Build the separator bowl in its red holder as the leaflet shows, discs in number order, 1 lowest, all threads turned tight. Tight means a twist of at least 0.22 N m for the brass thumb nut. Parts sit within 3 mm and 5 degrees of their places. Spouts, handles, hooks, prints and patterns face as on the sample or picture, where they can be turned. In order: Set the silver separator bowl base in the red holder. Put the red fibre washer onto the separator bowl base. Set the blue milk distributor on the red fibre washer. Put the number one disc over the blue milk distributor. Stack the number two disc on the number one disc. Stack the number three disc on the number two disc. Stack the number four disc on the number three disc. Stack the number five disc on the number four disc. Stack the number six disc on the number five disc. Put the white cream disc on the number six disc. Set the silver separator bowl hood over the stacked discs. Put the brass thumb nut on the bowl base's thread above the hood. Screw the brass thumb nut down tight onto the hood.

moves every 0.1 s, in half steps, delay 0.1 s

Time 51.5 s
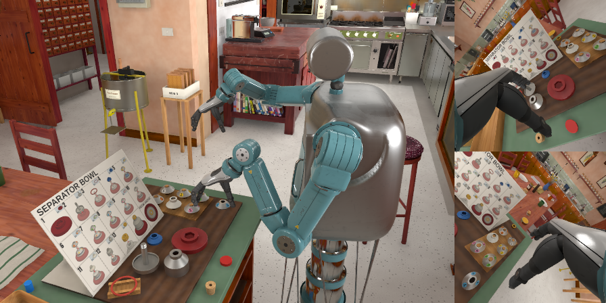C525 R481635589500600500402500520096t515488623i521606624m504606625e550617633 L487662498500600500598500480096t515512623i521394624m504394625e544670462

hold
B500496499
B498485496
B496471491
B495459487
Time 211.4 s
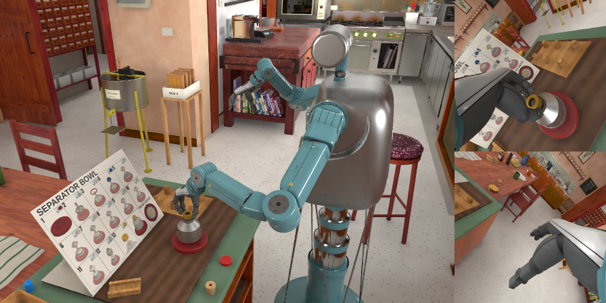C525 R518640657500600500408500540096t515488623i521606624m504606625e589636678 L463687520500600500587500451040t515481624i522426625m504426625e536648459

L496500498500392500500
L498500499498392499500
L498500499498392499500
L499500502498394499500
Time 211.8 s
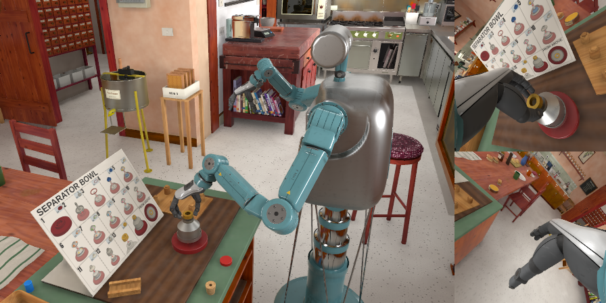C525 R518640657500600500408500540096t515488623i521606624m504606625e589636678 L462687520500600501598500519040t515481624i522426625m504426625e535658472

L501500503498428499500
hold
L502502501498494499500
hold
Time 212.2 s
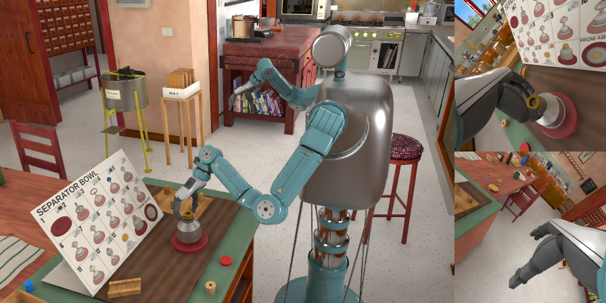C525 R518640657500600500408500540096t515488623i521606624m504606625e589636678 L462687520500600501576500565040t515481624i522426625m504426625e531663487

hold
L499500502498502499500t500499500i499502500m500501500
Lt500496500i499505500m500505500
L498500499498502499500
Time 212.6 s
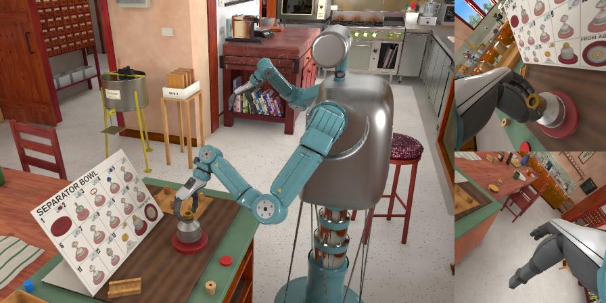C525 R518640657500600500408500540096t515488623i521606624m504606625e589636678 L462687520500600500576500565039t515480624i521427625m504426625e530663487

L498500499500504500500t500496500i500505500m500504500
L500500500500512500500t500501500i500505500m500505500
L500500500500526500500i500505500
L500500500500556500500i500501500m500505500
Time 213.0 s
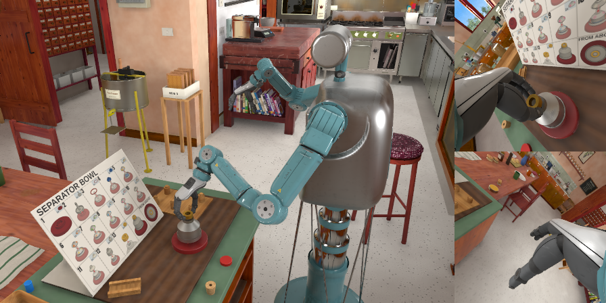C525 R518640658500600500408500540096t515488623i521606624m504606625e589636678 L462687520500600499578500562032t515479624i521432625m504431625e531662486

L502500501500588500500t500496500i500502500m501500500
L502502501500602500500t500488498i500505498m500501499
L502500501501606498500t500482496i500510497m500502498
L502500501501606498500t500482496i500511497m500504499
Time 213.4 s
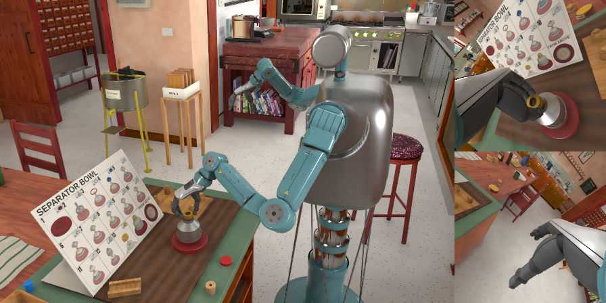C525 R518640657500600500408500540096t515488623i521606624m504606625e589636678 L462687520500600499599500510030t516479624i521433626m504434625e535657471

L502500501503604499500t500483496i500512497m500505499
L502500501503602499500
L500500500502602501500
L501500498502600501500
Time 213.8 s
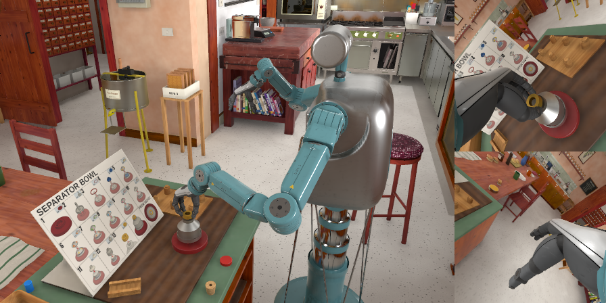C525 R518640657500600500408500540096t515488623i521606624m504606625e589636678 L463687520500600499572499431028t516477624i522434625m504434625e533642456

L501500498500600500500
L498500499500602500500
L500500500501604498500
L500500500500606500500
